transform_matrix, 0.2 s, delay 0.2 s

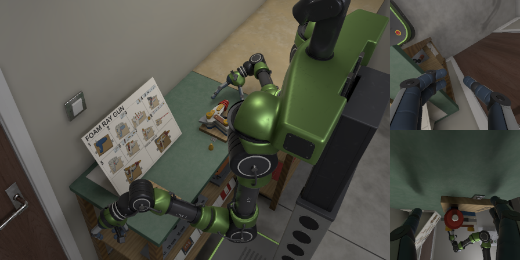R 448 -420 40, -6 76 -64, -98 -16 -10, 126, tips 0 -72 146, 12 73 147, -12 73 147. L 420 458 137, 23 11 -97, 55 80 22, 30, tips 0 24 146, 12 -24 146, -12 -23 146. Base. Camera -106 829 1281, 34 -59 -73, -85 -53 3
right matrix: 0.180 -0.982 -0.063 0.448 -0.626 -0.164 0.763 -0.420 -0.759 -0.098 -0.644 0.040; gripper: 0.126; thumb: 0.000 -0.072 0.146; index: 0.012 0.073 0.147; middle: -0.012 0.073 0.147
left matrix: -0.803 0.550 0.231 0.420 0.583 0.805 0.112 0.458 -0.124 0.225 -0.966 0.137; gripper: 0.030; thumb: 0.000 0.024 0.146; index: 0.012 -0.024 0.146; middle: -0.012 -0.023 0.146
base: 0.000 0.000 0.000

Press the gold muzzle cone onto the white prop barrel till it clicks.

right matrix: 0.211 -0.975 -0.063 0.447 -0.670 -0.192 0.717 -0.411 -0.711 -0.109 -0.694 0.056; gripper: 0.109; thumb: 0.000 -0.063 0.146; index: 0.012 0.061 0.147; middle: -0.012 0.062 0.147
left matrix: -0.803 0.550 0.231 0.420 0.583 0.805 0.110 0.458 -0.125 0.223 -0.967 0.137; index: 0.012 -0.024 0.147
